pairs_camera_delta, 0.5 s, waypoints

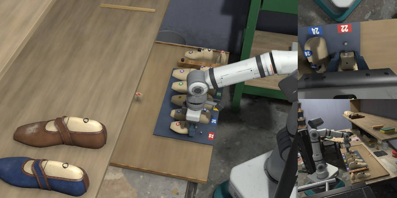R 162 107 1676, 0 72 70, -23 68 -70, 42. Base. Camera 1293, 0 -72 -70

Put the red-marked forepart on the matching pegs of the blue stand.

position x=+0 y=+7 z=+7 grip=-10 | base forward=+0 left=+0 turn_left=+0.0
